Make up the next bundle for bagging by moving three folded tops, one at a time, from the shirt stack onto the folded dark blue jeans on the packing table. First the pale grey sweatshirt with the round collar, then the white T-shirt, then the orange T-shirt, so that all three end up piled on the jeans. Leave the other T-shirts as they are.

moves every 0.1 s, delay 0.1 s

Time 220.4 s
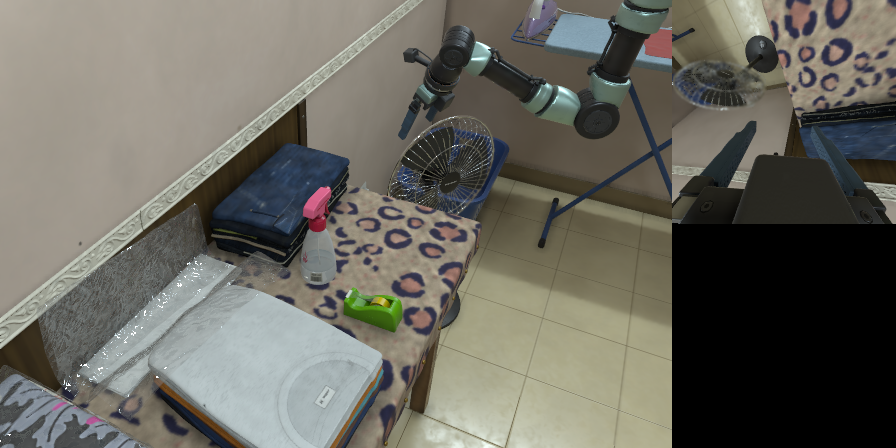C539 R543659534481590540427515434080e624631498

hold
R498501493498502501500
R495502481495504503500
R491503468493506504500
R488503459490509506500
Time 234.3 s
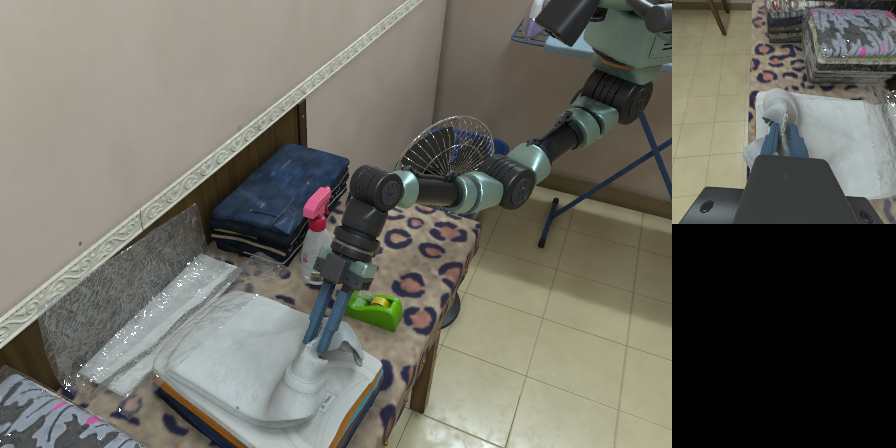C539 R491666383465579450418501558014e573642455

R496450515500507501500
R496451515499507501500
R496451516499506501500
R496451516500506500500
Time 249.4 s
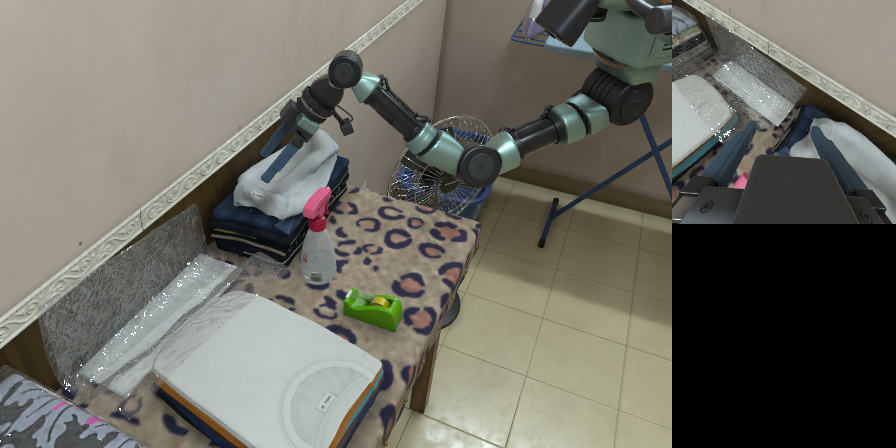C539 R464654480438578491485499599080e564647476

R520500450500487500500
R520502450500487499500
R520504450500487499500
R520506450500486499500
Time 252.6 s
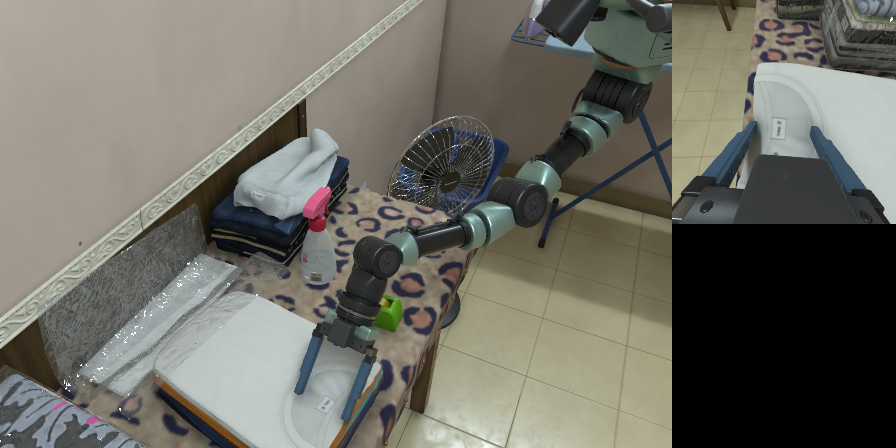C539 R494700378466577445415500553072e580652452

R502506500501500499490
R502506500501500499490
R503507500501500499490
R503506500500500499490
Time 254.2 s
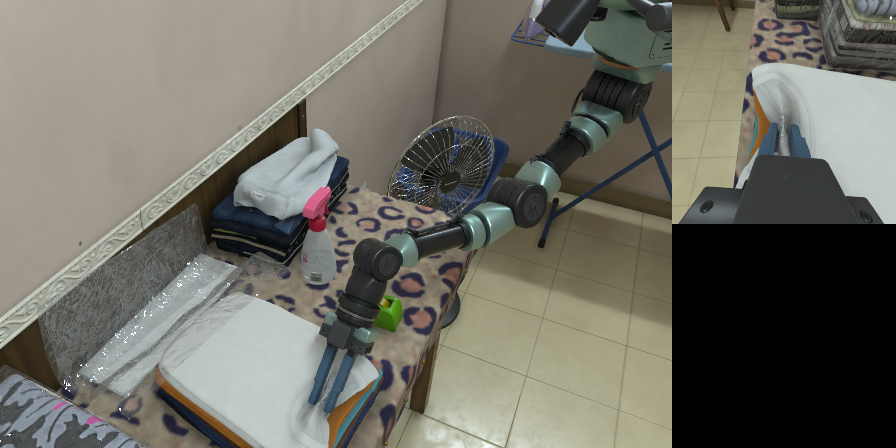C539 R493700378465576445415499553017e580652452

R503506500501500498492
R504507500501500499492
R504506500501500499492
R504506500501499498500
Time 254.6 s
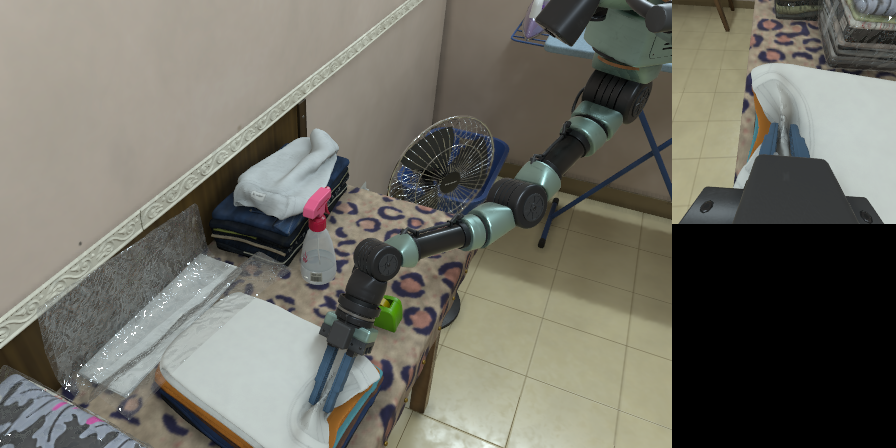C539 R493700378465576445415499553016e580652452

R503507500
R503507500
hold
R503504500
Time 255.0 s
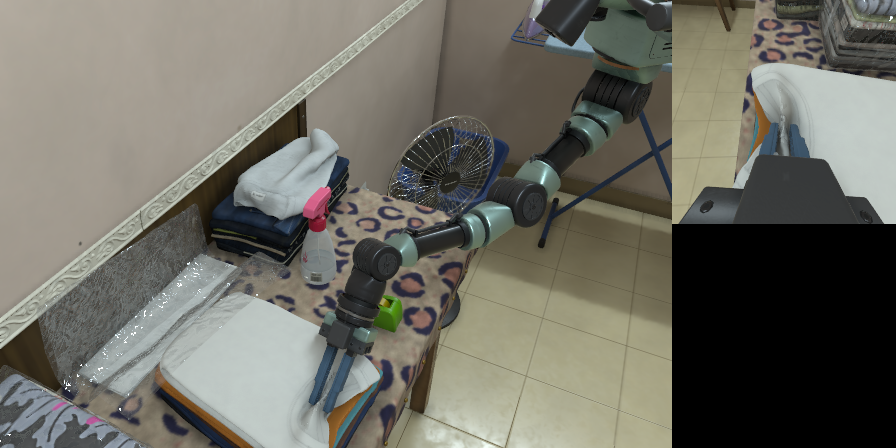C539 R493700378466576445415500553016e579652452

R502494501
R501481503501501499500
R498466504501502499500
R496455505500502499500
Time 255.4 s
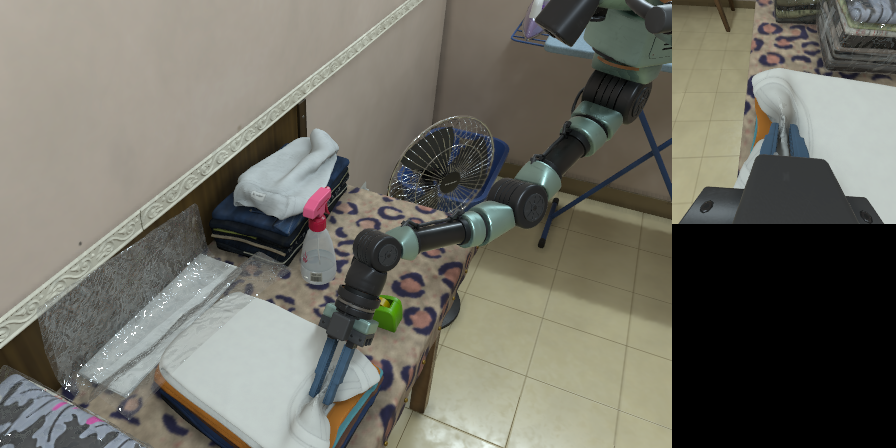C539 R493694379466577446416500554015e580652452

R495450507499503500500
R496450510500503500500e498485494
R496450511500504500500
R495450512500505500500
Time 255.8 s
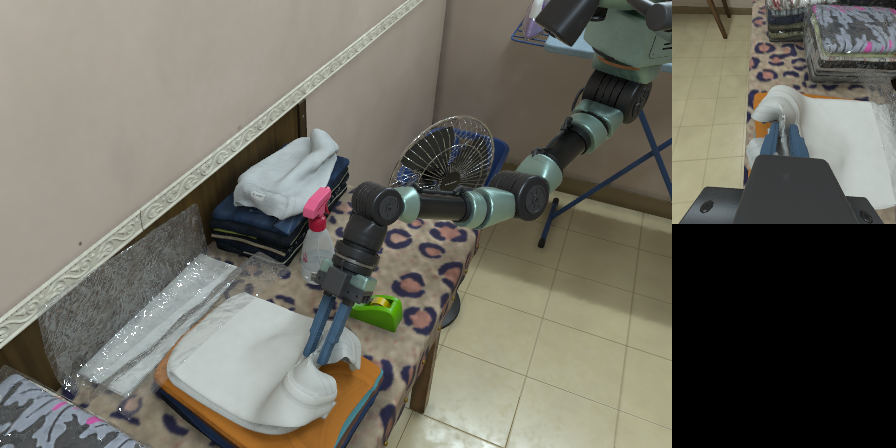C539 R491672383464577447418501557015e578646450

R495451514500506501500
R496451515499507501500
R496452515499507501500
R495451515500506501500
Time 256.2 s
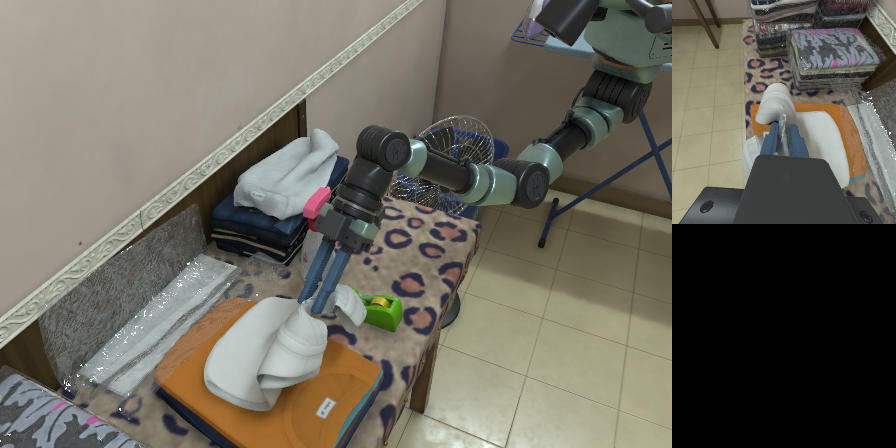C539 R489651389458576450424500564015e576639449

R496451516500506500500
R496452516499507500500
R496456514499507501500
R497463512500506501500
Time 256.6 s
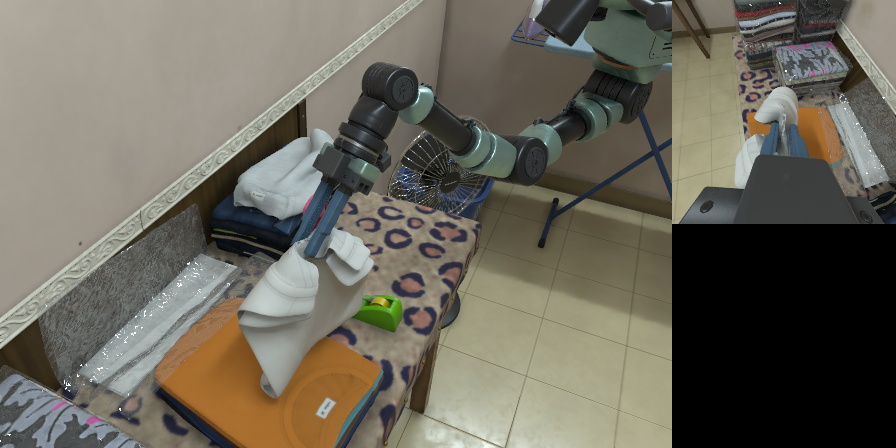C539 R487629396453575453430501571014e573627449

R498478507
R499492502
hold
hold
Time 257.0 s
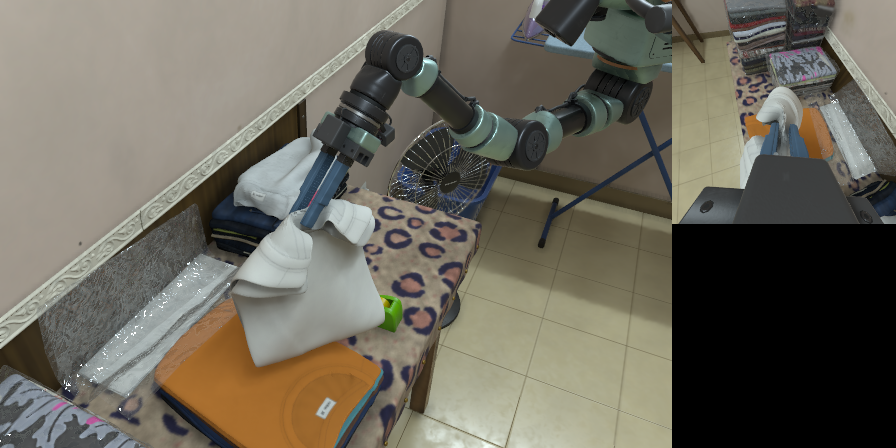C539 R487622398451575456433500574014e572620450

hold
hold
hold
hold
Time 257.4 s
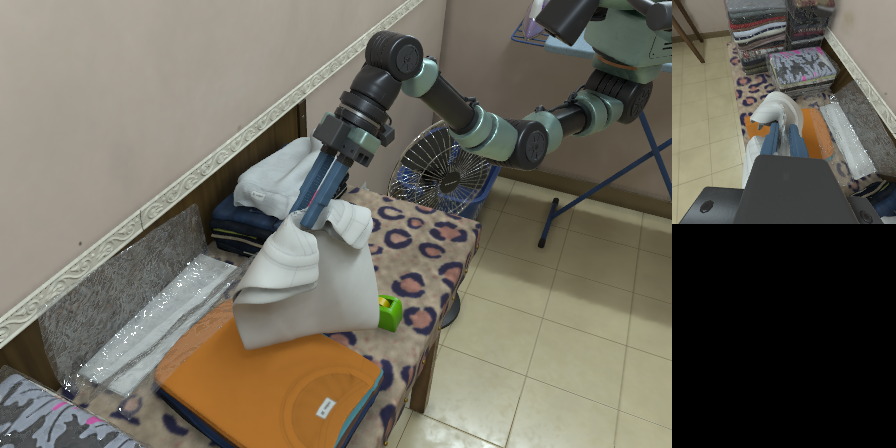C539 R487622398451575455433500574014e572620450

hold
hold
hold
hold
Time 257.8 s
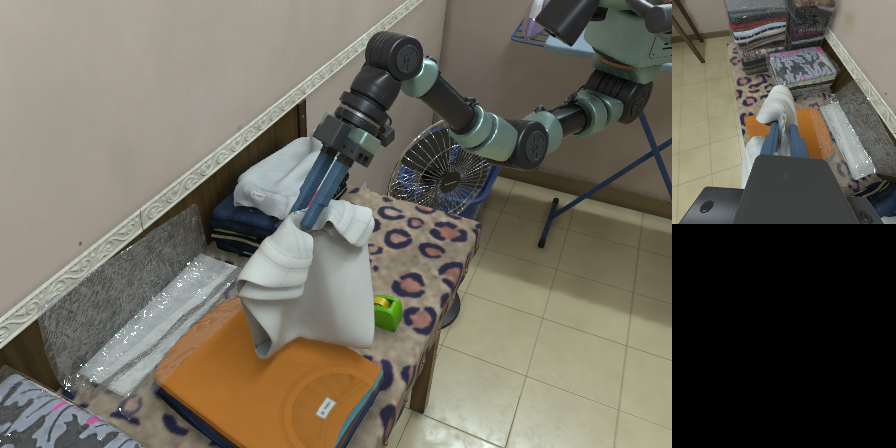C539 R487622398451575455433500574014e572620450

hold
hold
hold
hold
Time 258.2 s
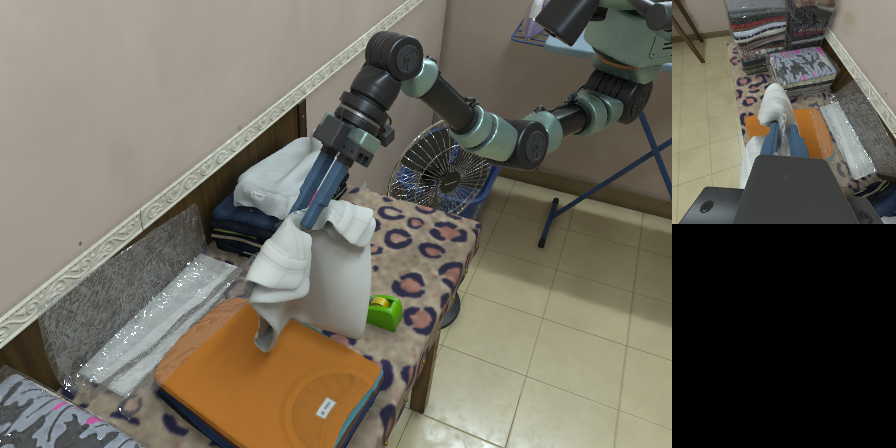C539 R487622398451575455433500574014e572620450

hold
hold
hold
hold
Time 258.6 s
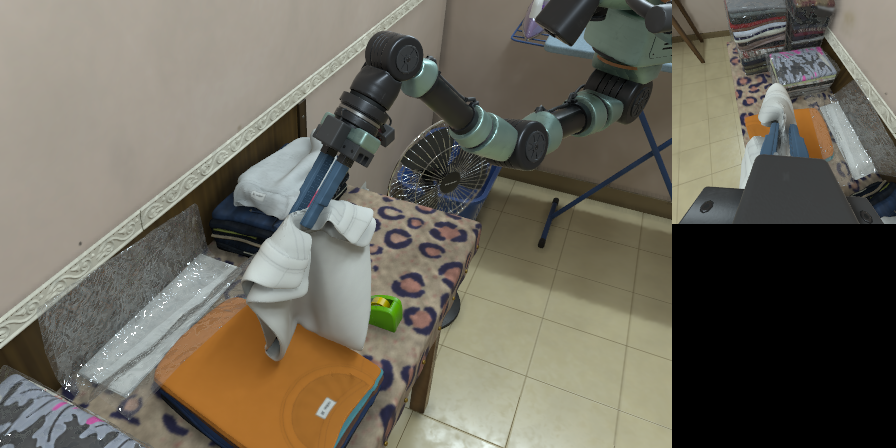C539 R487622398451575455433500574014e572620450

hold
hold
hold
hold
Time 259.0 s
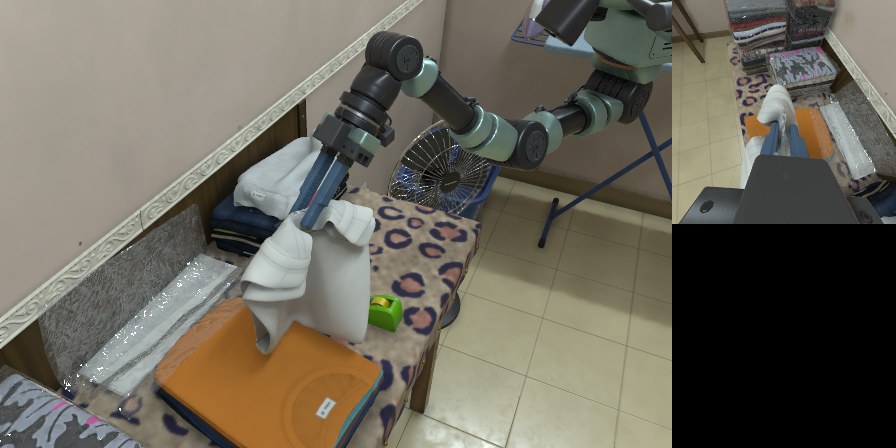C539 R487622398451575455433500574014e572620450

hold
hold
hold
hold
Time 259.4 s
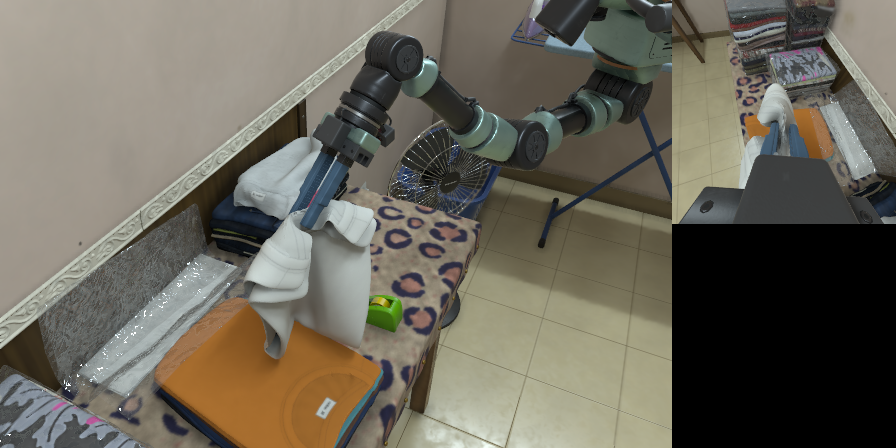C539 R487622398451575455433500574014e572620450

hold
hold
hold
hold
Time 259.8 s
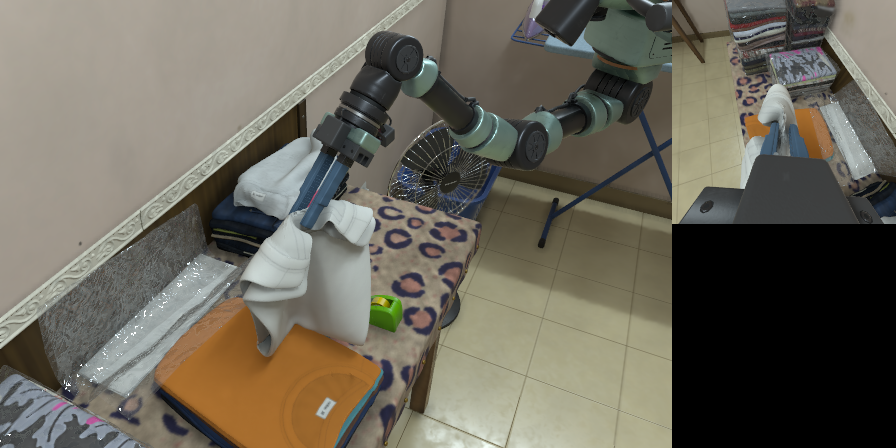C539 R487622398451575455433500574014e572620450

hold
hold
hold
hold
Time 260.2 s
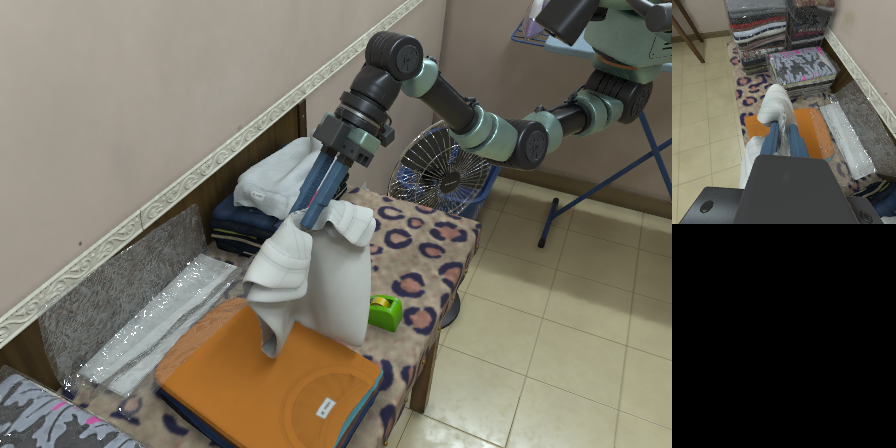C539 R487622398451575455433500574014e572620450

hold
hold
hold
hold
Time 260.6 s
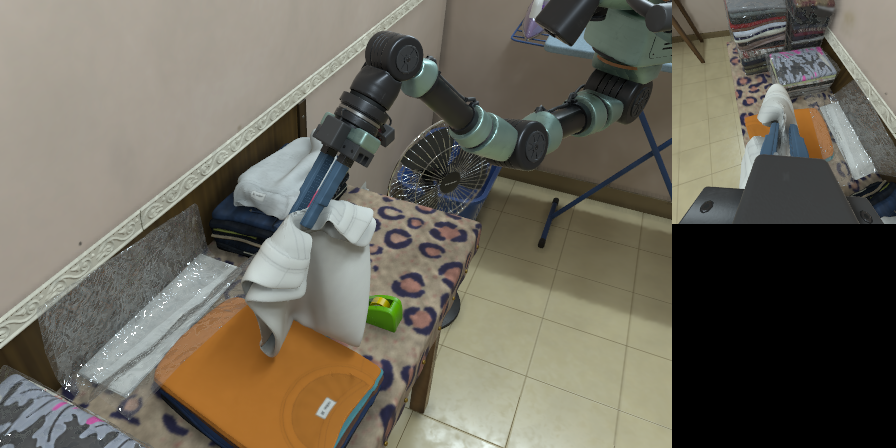C539 R487622398451575455433500574014e572620450

hold
hold
hold
hold
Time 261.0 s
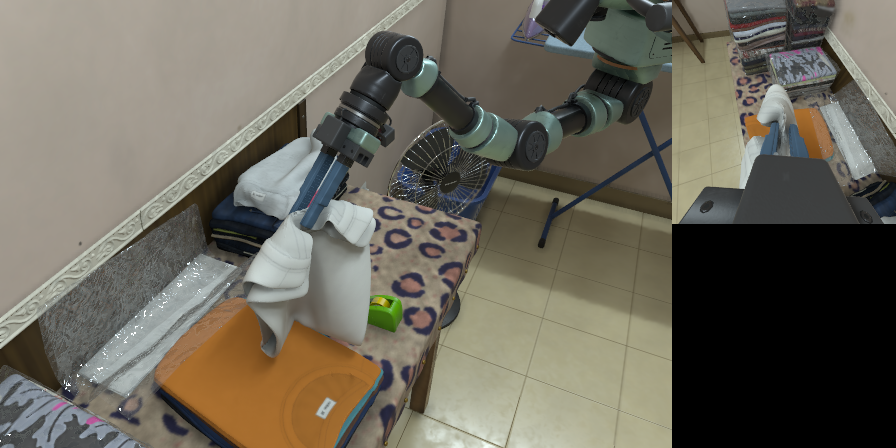C539 R487622398451575455433500574014e572620450

hold
hold
hold
hold
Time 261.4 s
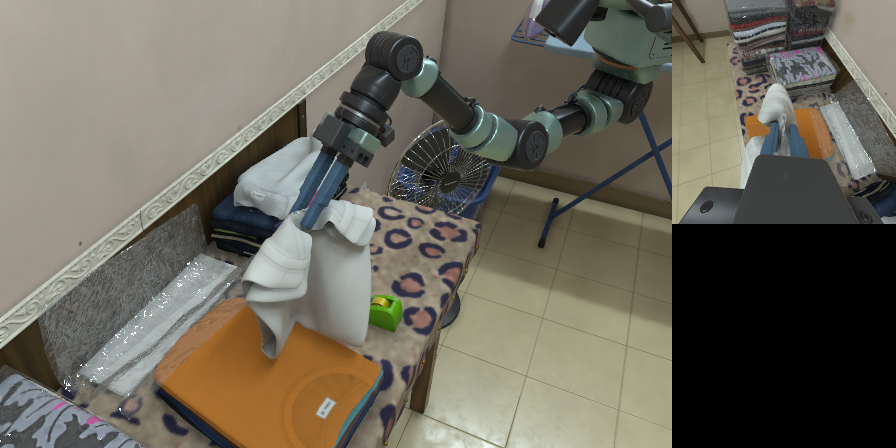C539 R487622398451575455433500574014e572620450

hold
hold
hold
hold
hold
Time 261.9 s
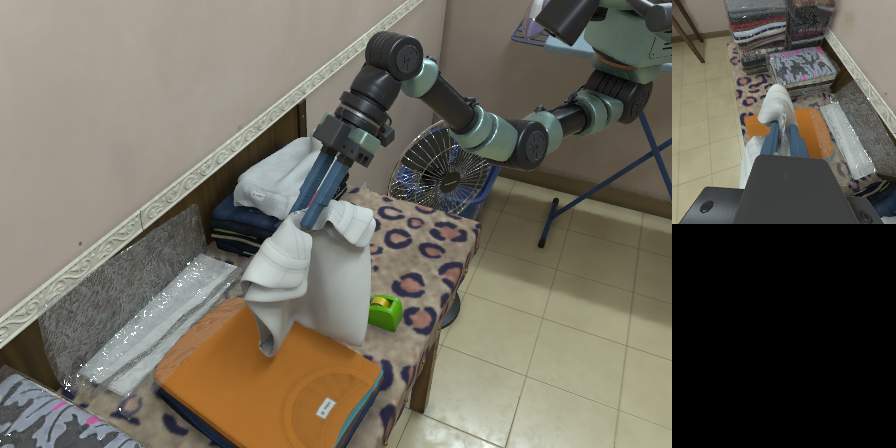C539 R487622398451575455433500574014e572620450

hold
hold
hold
hold
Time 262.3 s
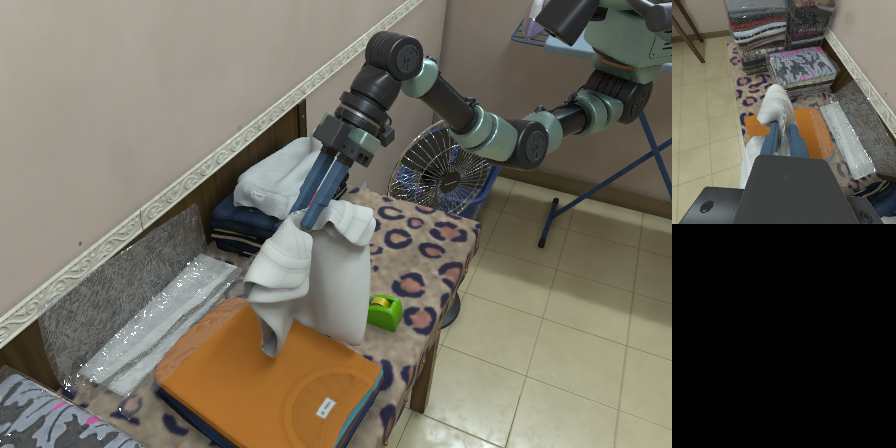C539 R487622398451575455433500574014e572620450

hold
R499484512500503500500
R498468523500506500500
R498460531500507500500
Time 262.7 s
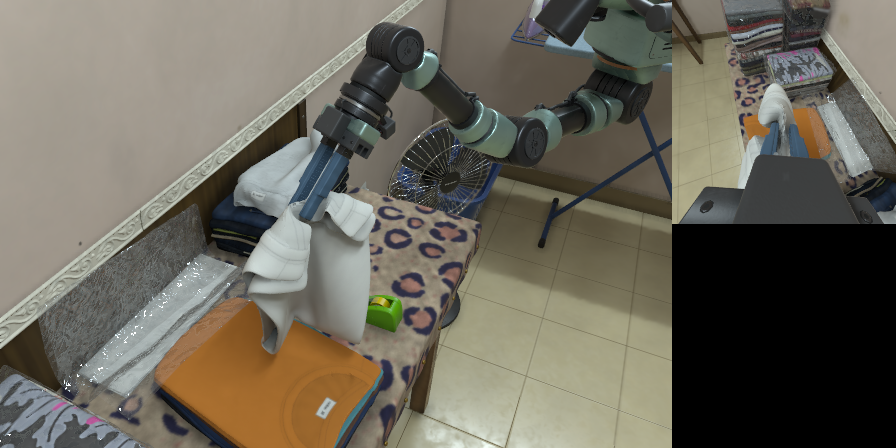C539 R486617402450575457435500576014e572619450

R498461536500508500500
R497465541500510500500e497481509
R497472547501511500500
R497479551501512500500
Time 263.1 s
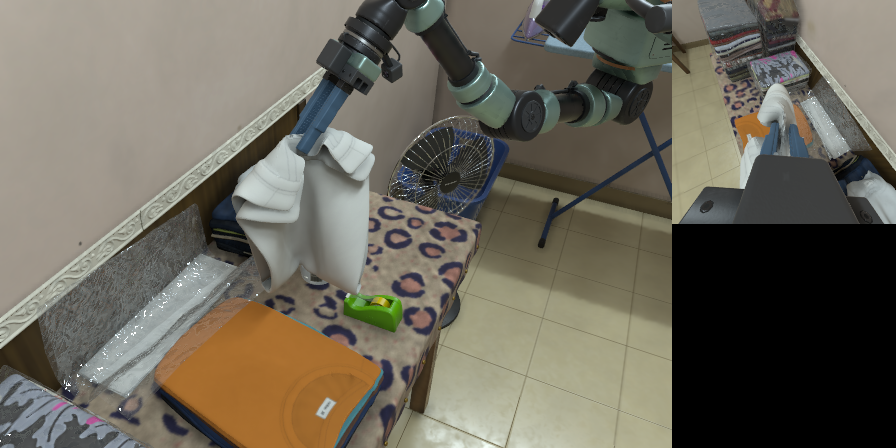C539 R485601418445575463445500584014e570610454

R496486554501513499500
R496492554500513499500
R497494555500514500500
R497497556501514499500
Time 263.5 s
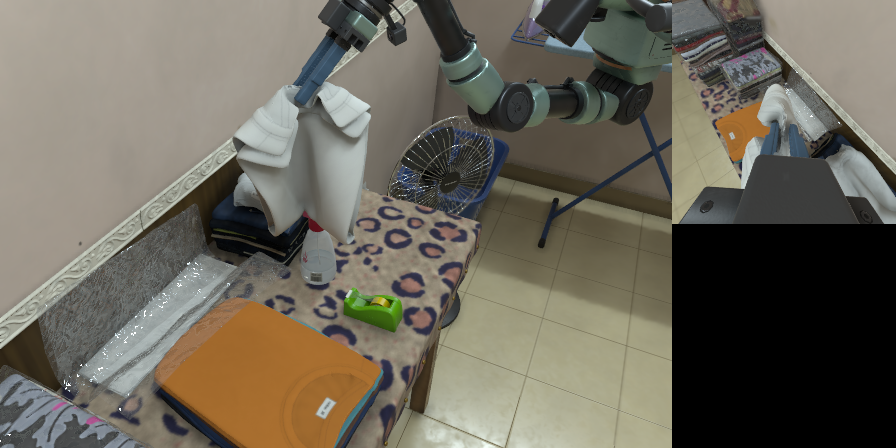C539 R484595442439575475462501593014e566609460

R497498556501513499500
R497499556501513500500
R497501556501513500500
R497502556501513500500e493504517
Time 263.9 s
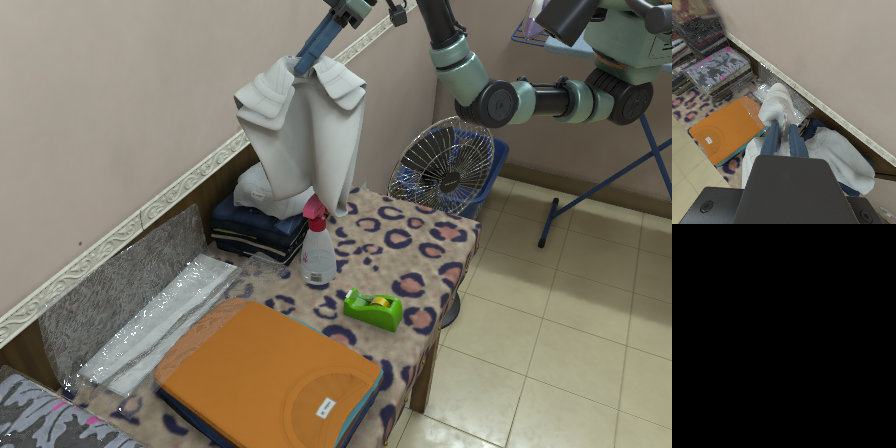C539 R482595467436576488481500598014e562611468

R497502556500513500500e494503517
R498502556500513500500e493501520
R498502556501513500500e493501523
R497503555501512500500e494500523
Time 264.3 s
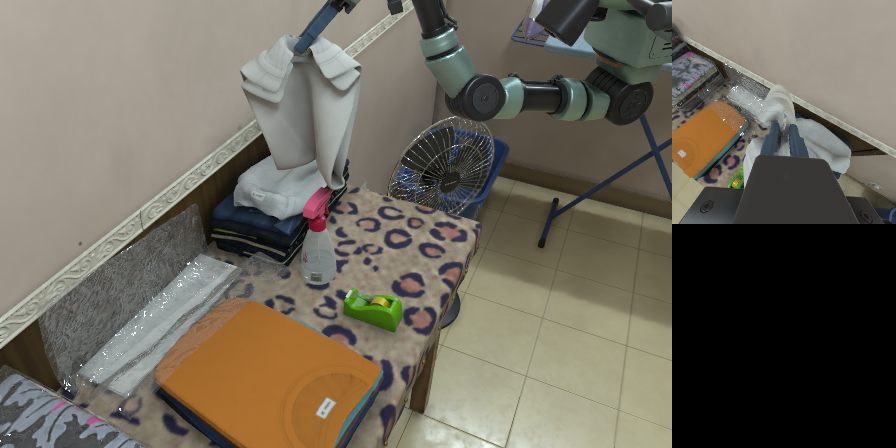C539 R481596492435576500500500600014e559612477

R497503556500512500500
R499503556500513500500
R500503555501512500500
R502505555501511500500
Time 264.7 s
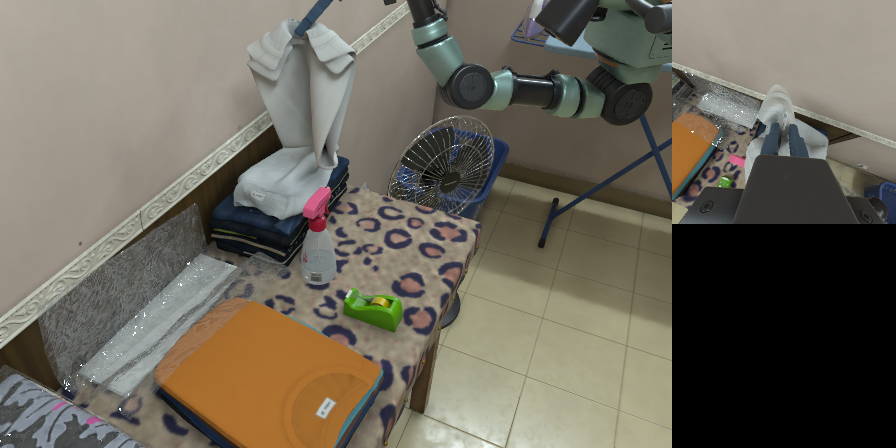C539 R480598517436576512519500598014e557612488

R504506555500510501500
R507507554500508501500
R509509553501506500500
R512511552501505500500
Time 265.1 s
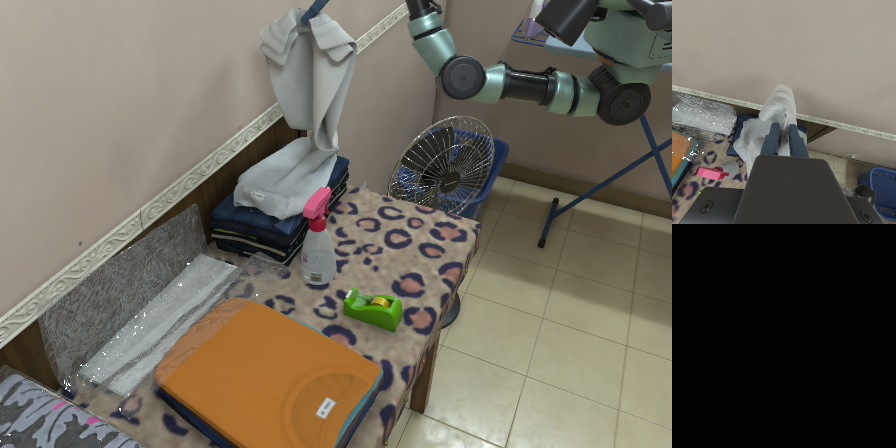C539 R483601542438576521531500595014e556613499

R514512550500503500500
R516513549500502500500
R518515548
R518520545
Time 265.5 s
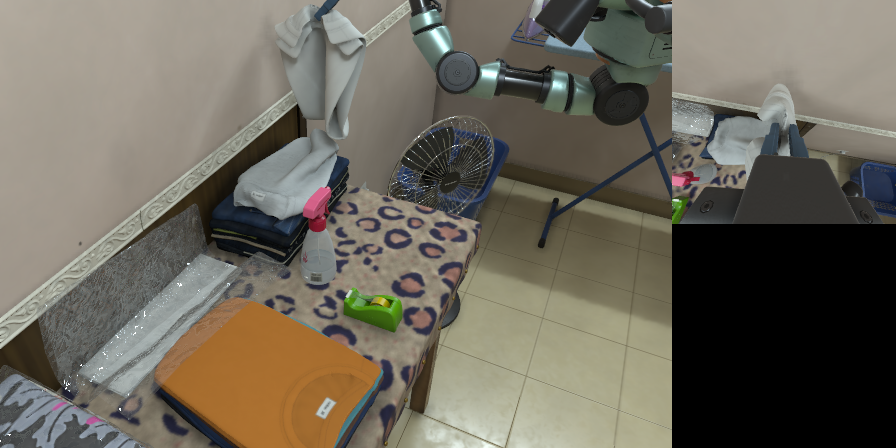C539 R489607564439576523535499594014e557617511

R516526541500499500500
R511537531500497500500e504522514
R507545520500496499500e503527505
R502550508501494499500
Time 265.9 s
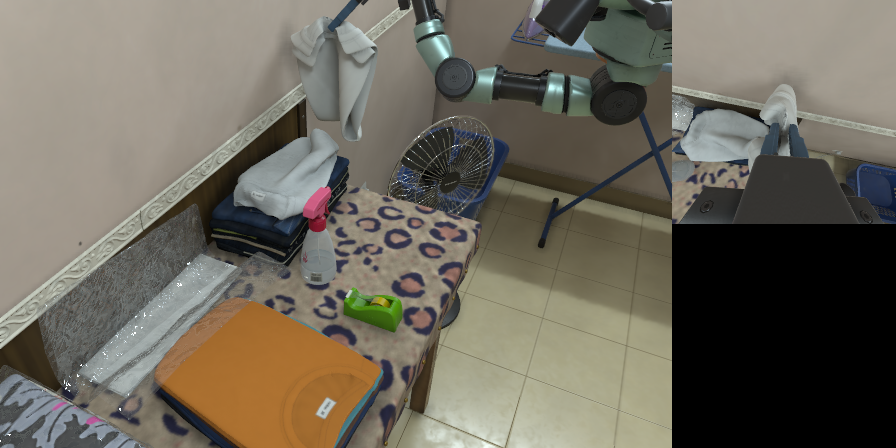C539 R495621580438576521532500595014e559624520

R499552499500493499500
R497553493500493499500
R494551488500493499500
R489542478500495500500
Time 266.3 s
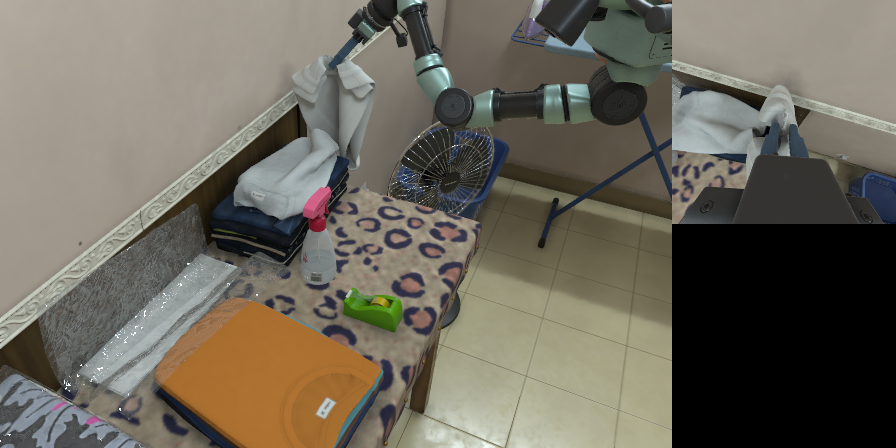C539 R495644579438577515522499597014e562640518

R485531468
R482518460500500500500
R480507456500502499500
R479502455500503499500
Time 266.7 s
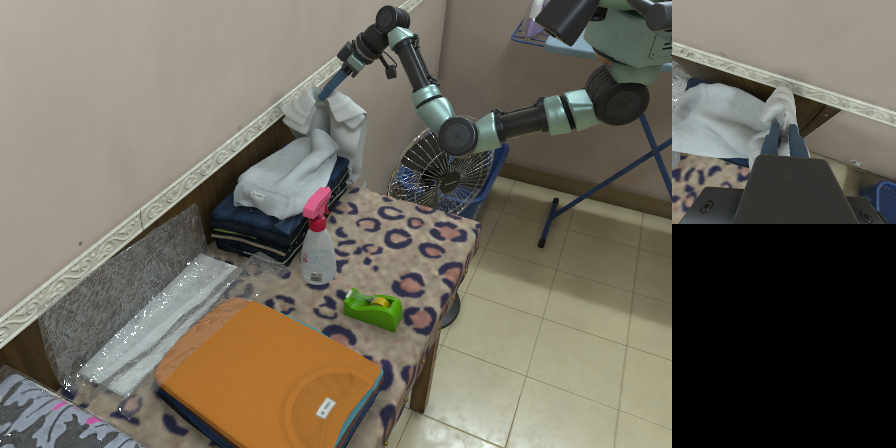C539 R487656565437577514520499598014e563651508

R479501455500503500500e499502470
R479502456499504501500
R479502457499504501500
R480504458500505500500
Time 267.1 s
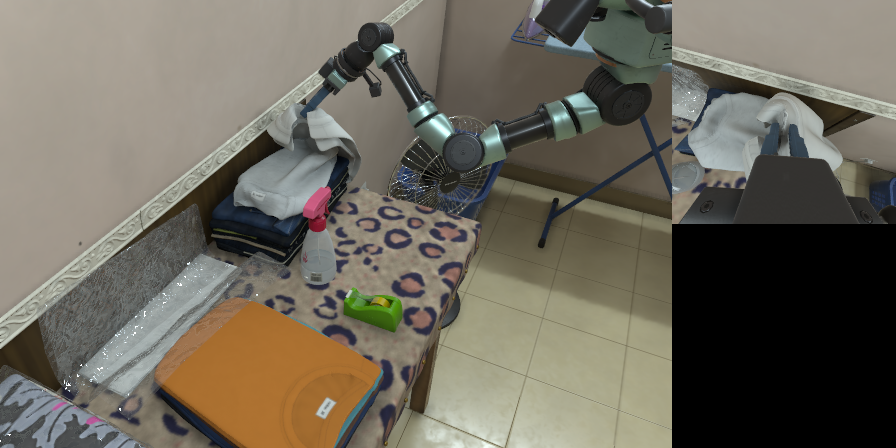C539 R478658545438577517526500597014e563653496

R481505459500505500500
R481508459500505500500
R481511461500504500500
R483515467500503501500
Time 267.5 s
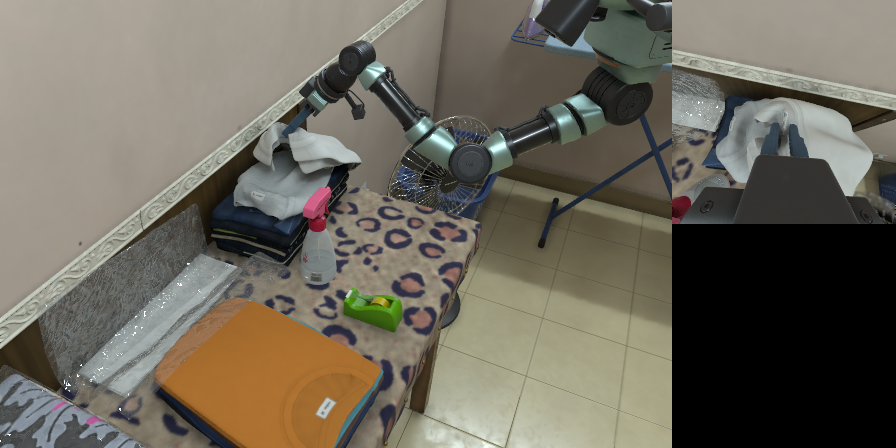C539 R469661527440577521533499594014e564653486

R486521472500501501500
R489527477500499500500
R491530482500498500500
R493529487500497500500
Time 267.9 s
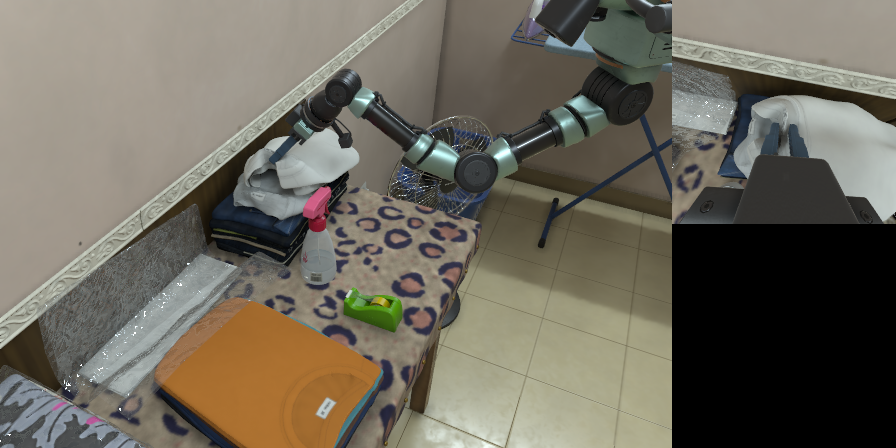C539 R463671515440577522533499594014e566655482

R495527490
R497525492499497500500
R497523492499495501500
R496516490500494500500
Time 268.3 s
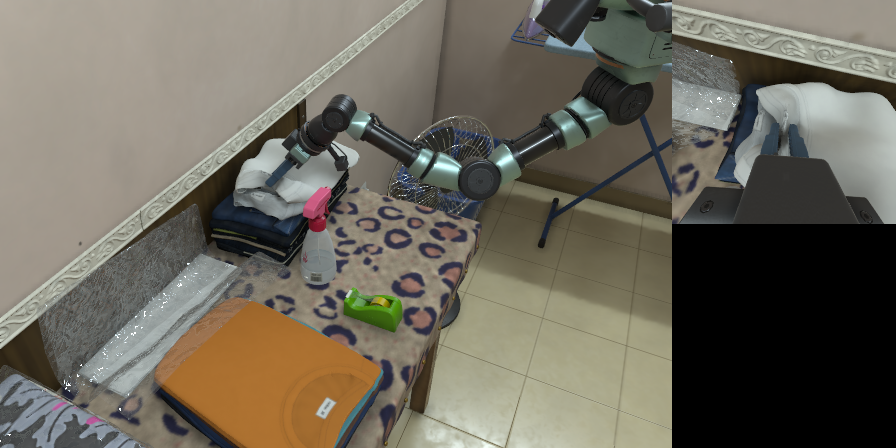C539 R461683511439577519529499596014e568659482

R494509486500492500500
R493507484499491500500
R493507484499492499510
R494506485499493499500
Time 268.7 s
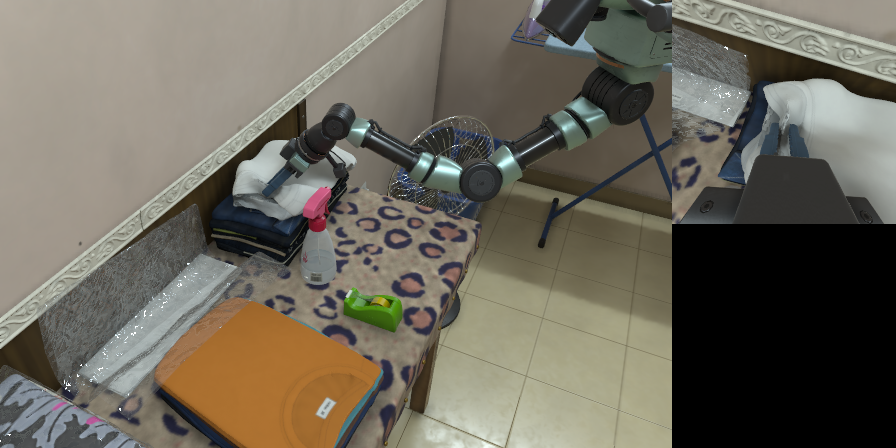C539 R459685507437576514519499598015e569660482

R495505488499495499521
R496505489499496499500
R496505491499496500520
R495505491499495500500
